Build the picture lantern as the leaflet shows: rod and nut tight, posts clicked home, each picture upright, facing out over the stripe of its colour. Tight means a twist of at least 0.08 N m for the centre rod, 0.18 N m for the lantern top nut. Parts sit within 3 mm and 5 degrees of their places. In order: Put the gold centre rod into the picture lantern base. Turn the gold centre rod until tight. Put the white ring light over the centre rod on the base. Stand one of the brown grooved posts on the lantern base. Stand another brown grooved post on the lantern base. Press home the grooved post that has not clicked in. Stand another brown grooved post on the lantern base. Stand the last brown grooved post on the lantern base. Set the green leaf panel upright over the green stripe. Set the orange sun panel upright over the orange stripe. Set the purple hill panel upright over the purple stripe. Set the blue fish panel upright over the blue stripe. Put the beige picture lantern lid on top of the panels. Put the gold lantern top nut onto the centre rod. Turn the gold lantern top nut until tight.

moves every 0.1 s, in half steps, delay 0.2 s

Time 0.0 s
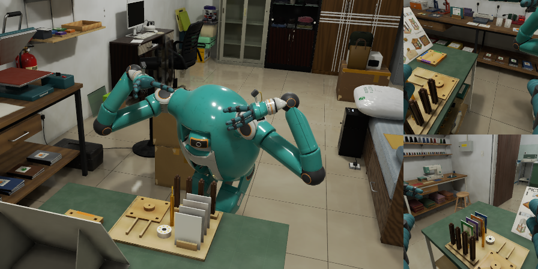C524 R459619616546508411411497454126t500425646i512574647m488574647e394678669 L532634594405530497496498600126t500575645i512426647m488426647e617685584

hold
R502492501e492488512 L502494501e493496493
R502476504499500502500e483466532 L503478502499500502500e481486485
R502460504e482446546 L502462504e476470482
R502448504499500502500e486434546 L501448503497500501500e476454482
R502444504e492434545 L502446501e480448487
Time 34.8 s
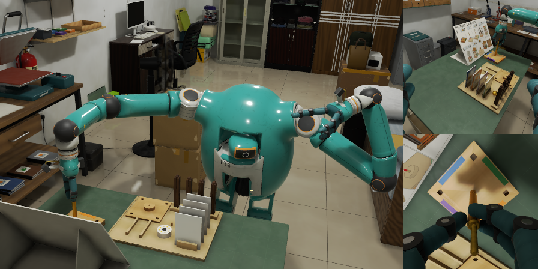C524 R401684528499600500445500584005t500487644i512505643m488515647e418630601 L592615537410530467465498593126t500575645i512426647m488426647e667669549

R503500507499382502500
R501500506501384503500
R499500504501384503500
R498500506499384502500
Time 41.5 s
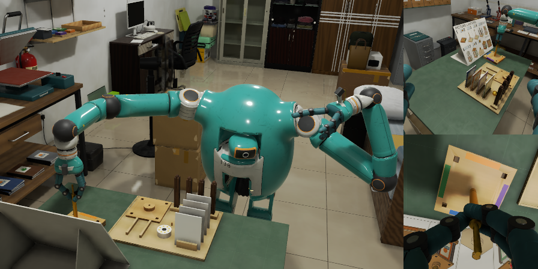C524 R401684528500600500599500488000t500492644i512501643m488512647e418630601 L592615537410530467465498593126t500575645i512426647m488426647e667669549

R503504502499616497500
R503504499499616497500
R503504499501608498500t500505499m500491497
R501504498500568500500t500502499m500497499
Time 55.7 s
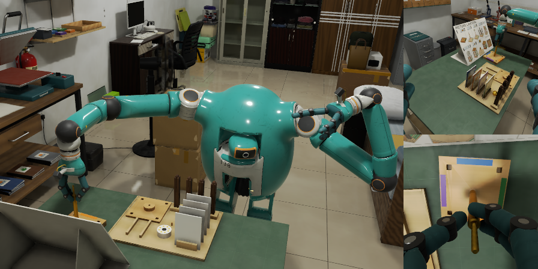C524 R403684527500600500404500526008t500486646i512506646m488517647e418631600 L592615537410530467465498593126t500575645i512426647m488426647e667669549

Ri500505501m500498500
Ri500499500
hold
hold
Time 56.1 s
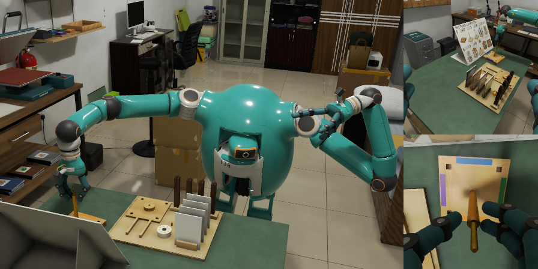C524 R403684527500600500404500526021t500481646i512520647m488518646e418631600 L592615537410530467465498593126t500575645i512426647m488426647e667669549

R499500497t500501500
Rt500505498i500497499m500497499
R499500497t500504500i500497500m500497500
Rt500504500i500496500m500496500
Rt500503501i500496501m500496501
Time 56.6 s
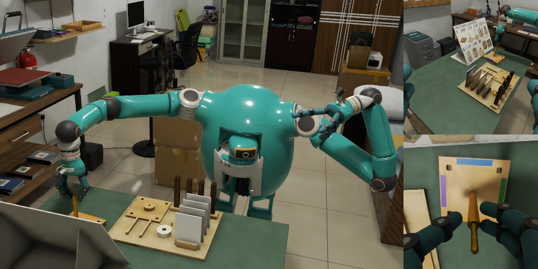C524 R403684527500600500404500526018t500483645i512518646m488518646e418631600 L592615537410530467465498593126t500575645i512426647m488426647e667669549

Rt500504500i500496500m500496500
Rt500505500i500495500m500500499
Rt500505500i500494500m500501500
Rt500499500i500495500
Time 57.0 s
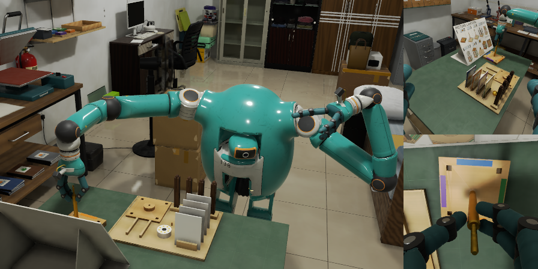C524 R403684526500600500404500526009t500487645i512513647m488514647e418631599 L592615537410530467465498593126t500575645i512426647m488426647e667669549

Rt500499500i500495500
Rt500504499i500498499m500497499
Rt500509497i500497498m500494498
Rt500512495i500495497m500492497
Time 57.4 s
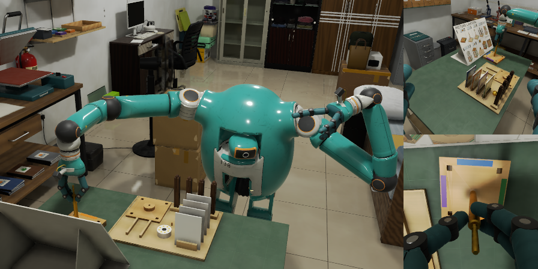C524 R403683526500600500404500526006t500488646i512507647m488516647e418631599 L592615537410530467465498593126t500575645i512426647m488426647e667669549

Rt500512495i500495498m500491497
Ri500496498
hold
Rm500490496
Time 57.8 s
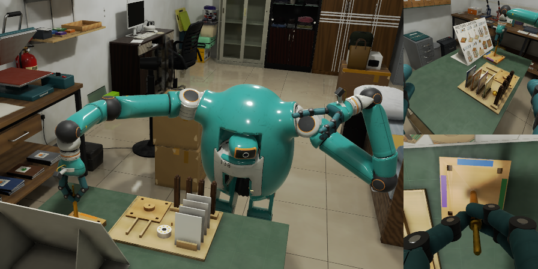C524 R403684526500600500404500526000t500492645i512502644m488515647e418631599 L592615537410530467465498593126t500575645i512426647m488426647e667669549

hold
R497500501500508500500
R498500499500546500500e501492498
R497502498501586498500
R497502498501604498500
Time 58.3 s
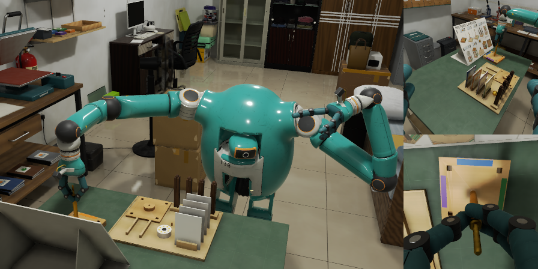C524 R403683526500600500404500529000t500492645i512502644m488515647e418631599 L592615537410530467465498593126t500575645i512426647m488426647e667669549

R497504498500608500500
R496504499500608500500
R496504499501608498500
R496504499501608498500
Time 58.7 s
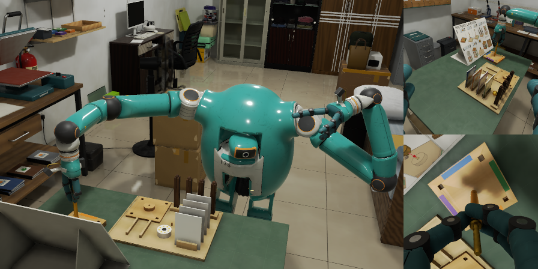C524 R403684526500600500447500585000t500492645i512502644m488515646e419630599 L592615537410530467465498593126t500575645i512426647m488426647e667669549

R496504499500608500500
R497504501500608500500
R497504501499608497500t500508496m500489496
R499504502499608497500
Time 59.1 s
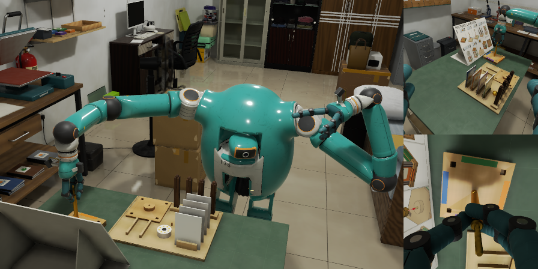C524 R401684526499600500527500596000t500493645i512502644m488515646e419631598 L592615537410530467465498593126t500575645i512426647m488426647e667669549

R500502500501608498500
R500502500501606498500
R503502499500600500500t500505497m500491497
R503502499500562500500t500502499i500499500m500497499
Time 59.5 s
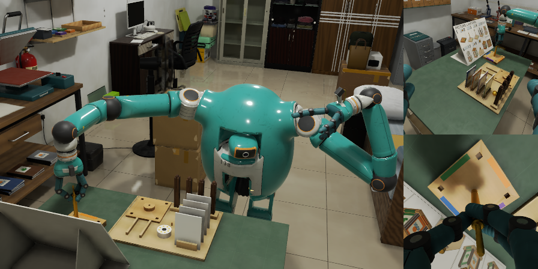C524 R401684527500600501589500546000t500494644i512502644m488515647e419631598 L592615537410530467465498593126t500575645i512426647m488426647e667669549

R502502497498522499500t500499500i500501500m500501500
Rt500498500i500503500m500503500
Rt500497500i500505501m500503500
Rt500496500i500506501m500504500
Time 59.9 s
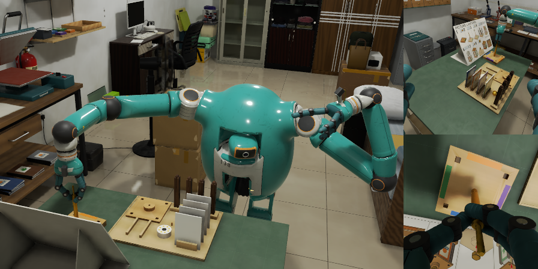C524 R401684527500600501600500499000t500493645i512502644m488516647e418631599 L592615537410530467465498593126t500575645i512426647m488426647e667669549

Rt500491501i500515503m500507500
Ri500517504m500506500
Ri500518504m500502500
Rt500497500i500514502m500497500
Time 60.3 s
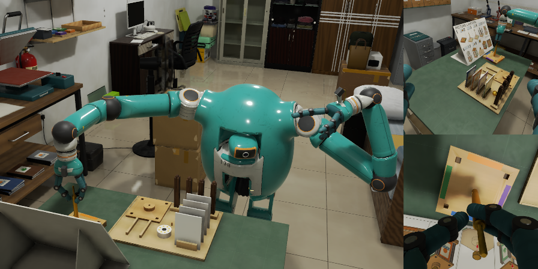C524 R401684527500600500600500499009t500487645i512506643m488521647e418631599 L592615537410530467465498593126t500575645i512426647m488426647e667669549

R501500498497498501500i500504501m500494500
R501500503480498501500i500497500
R500498507460496500500i500494499
R499498509452496500500
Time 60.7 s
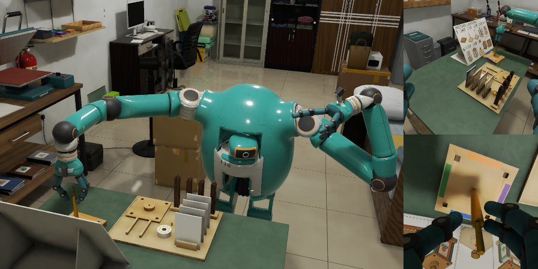C524 R401684527500600499600500499023t500482645i512524647m488521647e418631599 L592615537410530467465498593126t500575645i512426647m488426647e667669549

R502498508451496498500t500504500i500495500m500496500
R503500507449496497500i500495500m500495500e491470600
R501498506453496498500t500505500i500495500m500495500
R501498506472496498500t500505500i500500499m500495500
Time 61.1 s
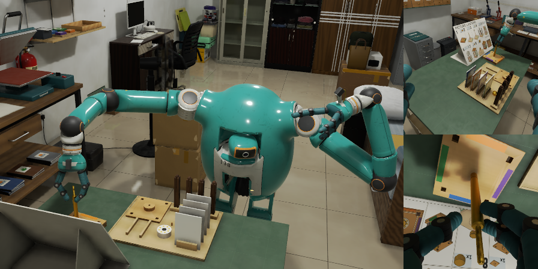C524 R401684527500594467600500502018t500482645i512518647m488517647e413629620 L592615537410530467465498594126t500575645i512426647m488426647e667669549

R499496502488498499500t500505500i500501500m500500499
R498502499t500505500m500500499
Rt500505500
Rt500502500
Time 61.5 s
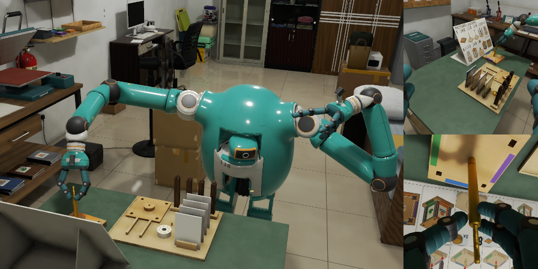C524 R402684528502585447600500504009t500489645i512516646m488514647e413624631 L592615537410529467465498593126t500575645i512426647m488426647e667669549

Rt500502499i500496499m500496499
Rt500506496i500493497m500492497
R499502502t500509495i500491497m500490497
R499502502m500492497
Rt500509496
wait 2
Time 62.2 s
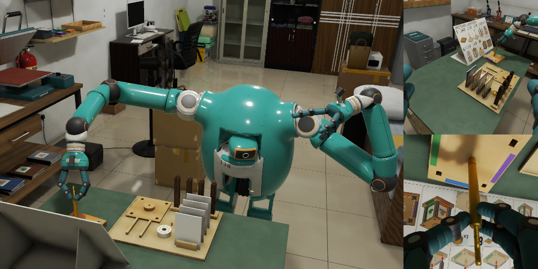C524 R402684528502585447600500504004t500492644i512514646m488513646e413624632 L592615537410530467465498593126t500575645i512426647m488426647e667669549

Rt500514493i500488496m500488495
Rt500519490i500484494m500484493
Rt500519489
R499500502500502500500m500484493
R501502503500516500500
R503504502500530500500
R503506502500536500500
R503508502500536500500
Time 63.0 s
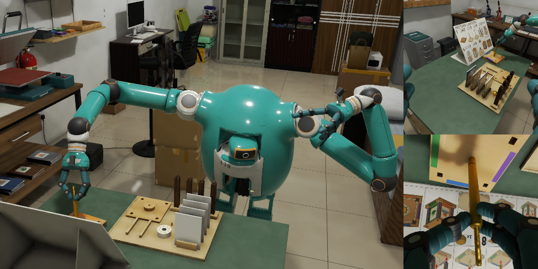C524 R402684528498585447600500496003t500493644i512514646m488512646e413624632 L592615537410530467465498593126t500575645i512426647m488426647e667669549

R503510502503536499500
R504512501503536499500
R504514501500538500500
R503512499500536500500
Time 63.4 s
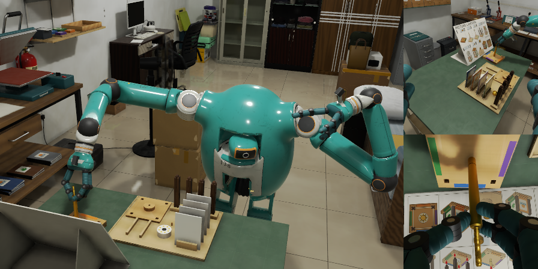C524 R402684528484585450595500469003t500493644i512514646m488512646e413623631 L592615537410530467465498593126t500575645i512426647m488426647e667669549

R501512498501522498500
hold
R500512500
hold
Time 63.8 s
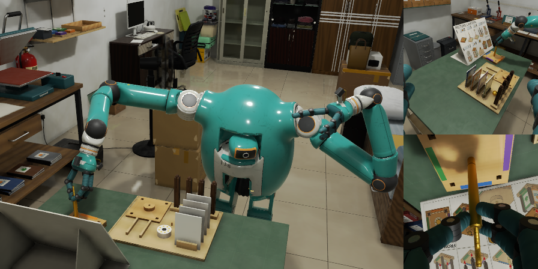C524 R402684528474585453587500451003t500492644i512514646m488512646e413625629 L592616537410530467465498593126t500575645i512426647m488426647e667669549

hold
R500508500t500510495i500492497m500492497
R500504500t500501500i500499500m500499500
R500502500t500499500i500502500m500501500
R500500500t500498500i500503501m500503500
Rt500497499i500504500m500503499
Rt500492500i500505500m500505500
Rt500492500i500505500m500505500
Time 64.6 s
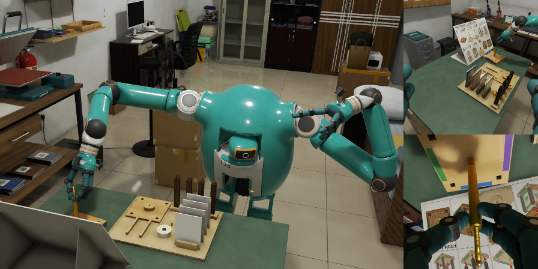C524 R402684528474585454587500451007t500490645i512516646m488514646e413624629 L592615537410530467465498593126t500575645i512426647m488426647e667669549

Rt500494501i500503501m500502501
R500500500500498500500t500498501i500498501
R500500500500482500500m500499500
R500500500499464502500i500497500m500499500
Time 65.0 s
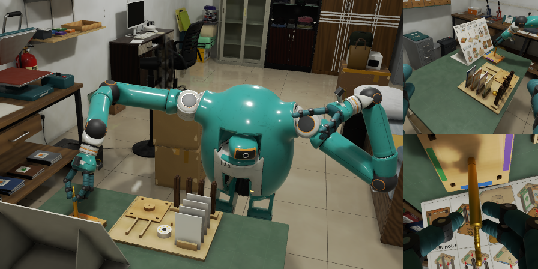C524 R402684528474585454587500451020t500482645i512521646m488519646e413624629 L592615537410530467465498593126t500575645i512426647m488426647e667669549

R498498499499456502500
R497498501500454500500t500504500i500496500m500496500
R497500501500454500500t500505500i500495500m500495500
R500500500500456500500t500505500i500495500m500495500
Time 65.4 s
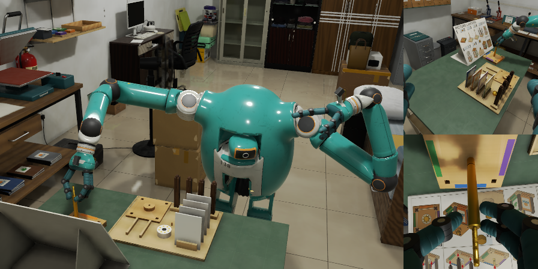C524 R402684528485585449596500471019t500482646i512518647m488518647e413623631 L592615537410530467465498593126t500575645i512426647m488426647e667669549

R501502498500472500500t500505500i500495500m500495500
Rt500505500i500495500m500495500
R500500500t500501500i500495500m500495500
R500500500500502500500t500505497i500496498m500496498
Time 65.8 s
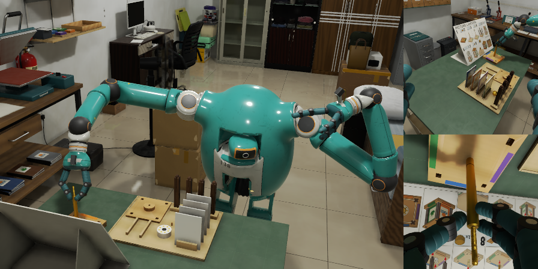C524 R402684528500585447600500500008t500487646i512513647m488513647e413624632 L592615537410530467465498593126t500575645i512426647m488426647e667669549

R500504500500514500500t500514493i500491495m500491495
R503506499500526500500t500522489i500485493m500485493
R503506499500532500500t500522488i500484492m500484492
R503506499500532500500t500521489i500484493
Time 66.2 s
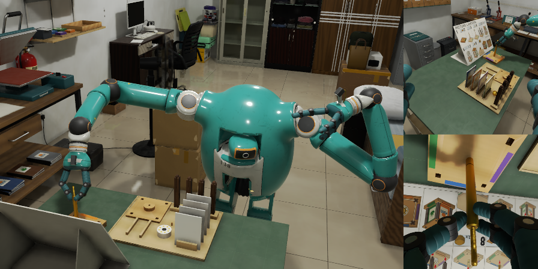C524 R402684528498585447600500496005t500488645i512511646m488511646e413624632 L592615537410530467465498593126t500575645i512426647m488426647e667669549

R503510499502532501500m500485493
R503510499503532499500
R502512501501532498500
R502510501500532500500e500500486
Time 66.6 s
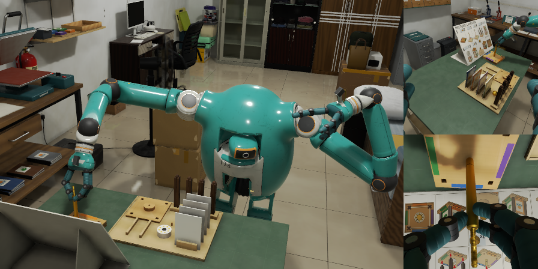C524 R403684528485585449596500473004t500489645i512510646m488510646e413623631 L592615537410530467465498593126t500575645i512426647m488426647e667669549

R500510500500520500500e500500493
R498510499500508500500
hold
hold
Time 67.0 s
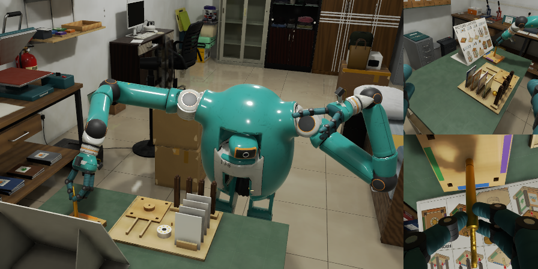C524 R403684528476585453589500455004t500489645i512510645m488510646e413623629 L592615537410529467465498593126t500575645i512426647m488426647e667669549

hold
R498506499t500517492i500489496m500488495
R498504499t500506498i500496499m500496499
R498500499t500499500i500501500m500501500
R500498500t500498500i500502500m500502500
Rt500497500i500504500m500503500
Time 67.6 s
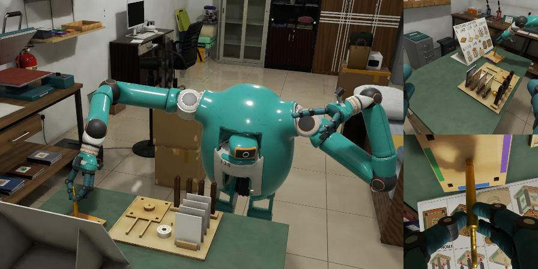C524 R403684528476585453589500454005t500488646i512510646m488511646e413624629 L592615537410530467465498593126t500575645i512426647m488426647e667669549

Rt500496499i500505500m500504499
Rt500495500i500506501m500505500
Rt500496500
R500498500
R500484500
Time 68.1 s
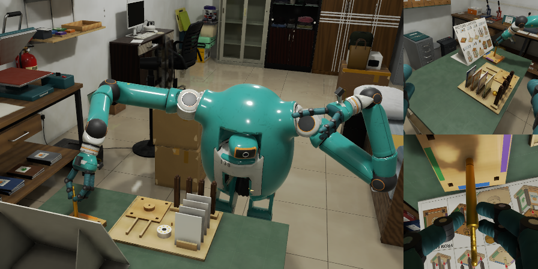C524 R403684528475585453588500453015t500483645i512515646m488516646e413623629 L592615537410530467465498593126t500575645i512426647m488426647e667669549

R498464499
R500438500
R502416501
R507406500501496498500
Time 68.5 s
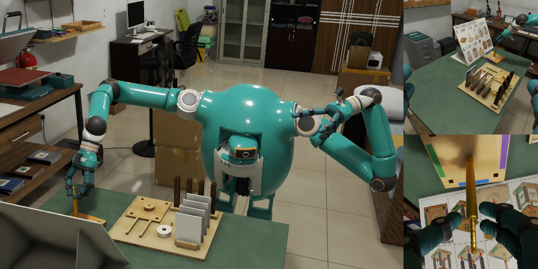C524 R403680528475585453588500453019t500481646i512517646m488518646e414622630 L592615537410530467465498593126t500575645i512426647m488426647e667669549

R514410500503494499500t500496500i500505500m500504500
R530428498503488499500t500487500i500513500m500513500
R550450497503480499500t500481500i500519500m500519500
R572476497503472499500
